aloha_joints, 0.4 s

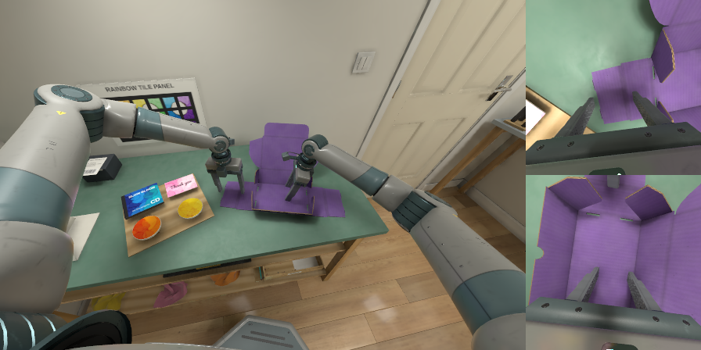R joints 61 18 -69 79 70 -83 -39, 662 -21 17, -1 25 -97, 100 4 0, 67. L joints 95 36 -124 94 94 -56 56, 625 225 30, 1 -7 -100, 0 -100 7, 90. Torso joints 730. Base. Head 9 46. Camera 134 13 657, 69 10 -72, 15 -99 0
[1.662, 0.621, -2.156, 1.645, 1.649, -0.976, 0.975, 0.70, 1.068, 0.312, -1.196, 1.371, 1.216, -1.456, -0.672, 0.52, 0.730, 0.000, 0.000, 0.000, 0.150, 0.800]

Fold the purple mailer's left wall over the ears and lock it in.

[1.650, 0.613, -2.157, 1.631, 1.650, -0.978, 1.010, 0.70, 1.057, 0.311, -1.201, 1.366, 1.206, -1.441, -0.677, 0.52, 0.730, 0.000, 0.000, 0.000, 0.148, 0.800]
